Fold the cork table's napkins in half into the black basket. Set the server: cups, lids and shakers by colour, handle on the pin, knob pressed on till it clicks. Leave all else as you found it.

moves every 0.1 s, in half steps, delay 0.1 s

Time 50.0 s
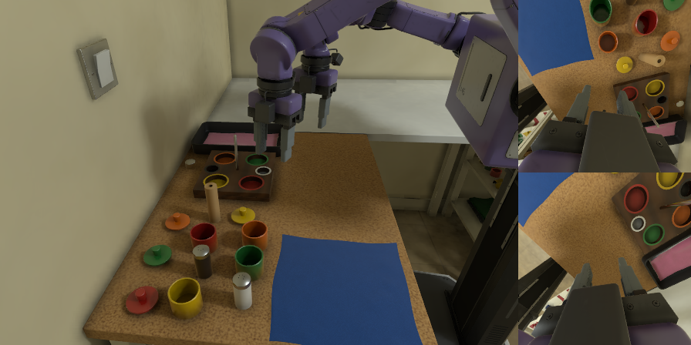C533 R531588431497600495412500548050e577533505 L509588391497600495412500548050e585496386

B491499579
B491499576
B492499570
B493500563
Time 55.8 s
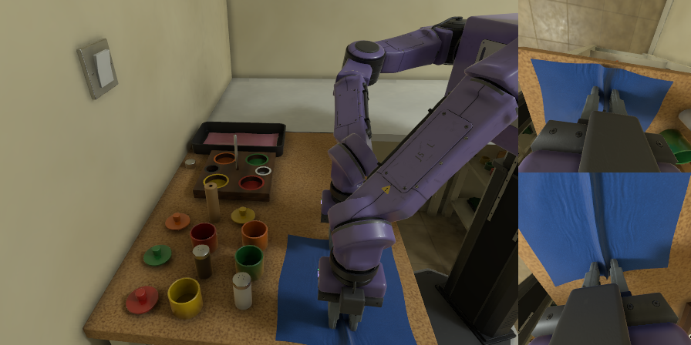C533 R541633378500600500401500514023e562557457 L534633334500600500401500514023e593522353

hold
R498506500500500500492 L498506500502500500492
hold
R498504500500500500495 L498506500500500500495
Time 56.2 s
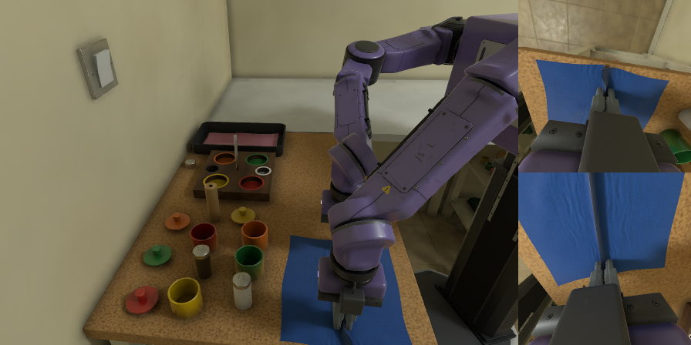C533 R541633378500600500401500514007e562557457 L534633334500600500401500514007e593522353

hold
hold
hold
L498504500
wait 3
R498500500 L498500500
R498494500 L500494500
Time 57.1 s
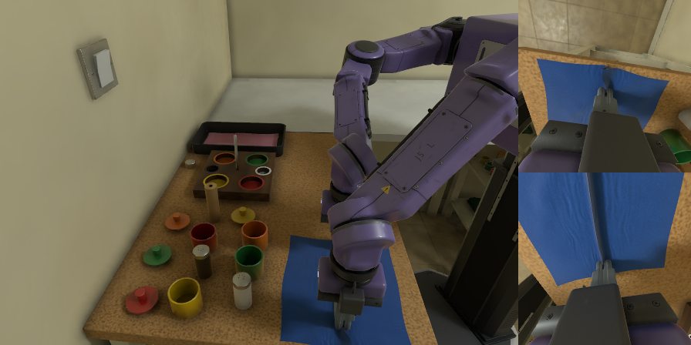C533 R541633378500600500401500514002e562557457 L534633334500600500401500514002e593522353

R498484500 L500484500
R500472500 L500472502500502500500
R502460502500502500500 L502460502
R502454502 L502454502
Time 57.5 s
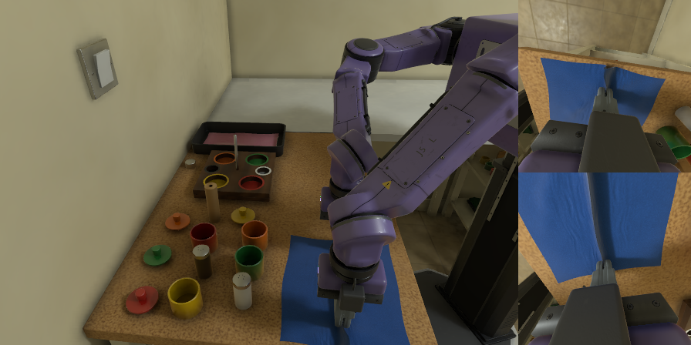C533 R541629378500600500401500514002e561554458 L534629334500600500401500515002e595519354

R502448502500504500500 L502450502500504500500
R502448502500504500500e496476508 L500448504
R504442504500506500500e496474512 L498442508500506500500
R508440508498508500500 L498438512498508500500
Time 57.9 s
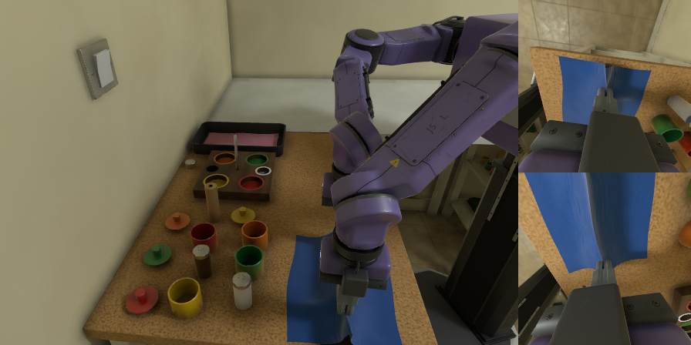C533 R541620379500600500401500517002e561550459 L534620335500600500401500517002e597514355

R508436512498510500500 L496436514498510500500
R510432514498510500500 L494432516498510500500
R512432516498510500500 L495432518498510500500
R512434516498512500500e499460528 L495434520496512500500
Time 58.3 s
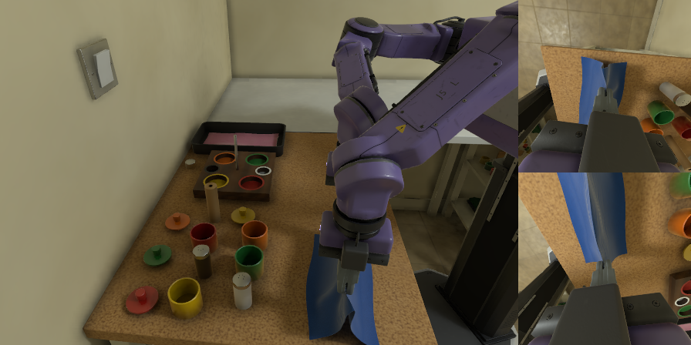C533 R543609381499600498403500522002e560542463 L533609337499600498402500522002e601509357

R514438516496514502500e499462530 L493438526496514502500
R517444520496518504500e499464530 L493444532496518502500
R521452523496522506500 L491452538496522504500
R525462527498526506500 L489462544498526506500
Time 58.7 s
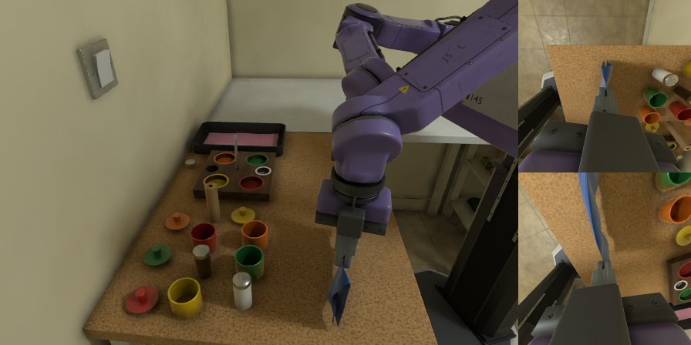C533 R546600384497600496405498532002e560536469 L532599342498600496405499531002e605504360

R527468529498528508500 L489468550498528508500
R529472529498530508500 L488472554498530510500
R529474531496532508500 L488474558496532510500
R529476533496532508500 L488476558496532510500
